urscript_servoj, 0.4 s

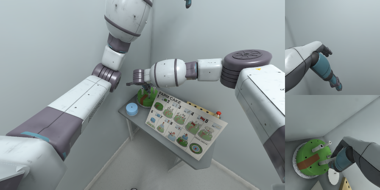R joints 99 16 -109 96 -135 87 -94, 717 27 149, 4 -34 -94, 100 -6 6, 3, tips 23 41 153, 24 74 155, 9 56 79. L joints 83 4 -24 100 36 -84 37, 733 -119 719, 38 -55 -74, -79 22 -57, 119, tips 22 14 152, 30 -130 154, 6 -130 154. Torso joints 558. Base. Camera 122 11 689, 70 9 -71, 13 -99 0
servoj([1.7277, 0.2841, -1.9096, 1.6672, -2.3531, 1.5160, -1.6444]) # right
rq_move(249) # right
set_thumb([0.023, 0.041, 0.153]) # right
set_index([0.024, 0.074, 0.155]) # right
set_middle([0.009, 0.056, 0.079]) # right
servoj([1.4503, 0.0708, -0.4261, 1.7409, 0.6301, -1.4663, 0.6463]) # left
rq_move(0) # left
set_thumb([0.022, 0.014, 0.152]) # left
set_index([0.030, -0.130, 0.154]) # left
set_middle([0.006, -0.130, 0.154]) # left
set_torso([0.558])
set_base([0.000, 0.000, 0.0000])

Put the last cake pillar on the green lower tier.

servoj([1.7179, 0.2827, -1.9166, 1.6612, -2.3626, 1.5083, -1.6391]) # right
rq_move(255) # right
set_thumb([0.026, 0.058, 0.148]) # right
set_index([0.027, 0.057, 0.149]) # right
set_middle([0.009, 0.056, 0.078]) # right
set_thumb([0.021, 0.013, 0.152]) # left
set_base([0.000, 0.000, 0.0002])
